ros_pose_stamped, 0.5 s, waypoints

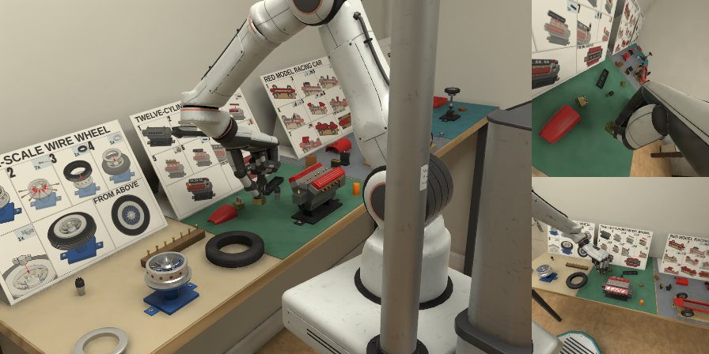R 563 -50 88, -19 -13 -97, 32 -94 6, 0, tips 22 55 175, 23 77 176, 9 64 90, -14 61 80, -31 59 72. Base. Camera -468 675 641, 75 -54 -38, -60 -80 -5
pose: {position: {x: 0.5629, y: -0.0500, z: 0.0878}, orientation: {x: 0.981, y: 0.160, z: -0.103, w: 0.048}}
gripper: {position: 0.0000}
thumb: {thumb_x: 0.0218, thumb_y: 0.0552, thumb_z: 0.1748}
index: {index_x: 0.0233, index_y: 0.0772, index_z: 0.1765}
middle: {middle_x: 0.0093, middle_y: 0.0636, middle_z: 0.0898}
ring: {ring_x: -0.0141, ring_y: 0.0608, ring_z: 0.0797}
little: {little_x: -0.0310, little_y: 0.0594, little_z: 0.0721}
base: {forward: 0.0000, left: 0.0000, turn_left: 0.000}

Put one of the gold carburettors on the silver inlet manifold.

pose: {position: {x: 0.5465, y: -0.1071, z: 0.1636}, orientation: {x: 0.900, y: 0.426, z: -0.061, w: 0.067}}
thumb: {thumb_x: 0.0229, thumb_y: 0.0641, thumb_z: 0.1715}
index: {index_x: 0.0246, index_y: 0.0683, index_z: 0.1733}
middle: {middle_x: 0.0092, middle_y: 0.0635, middle_z: 0.0896}
ring: {ring_x: -0.0143, ring_y: 0.0611, ring_z: 0.0796}
little: {little_x: -0.0304, little_y: 0.0593, little_z: 0.0720}
base: {forward: 0.0000, left: 0.0001, turn_left: 0.000}
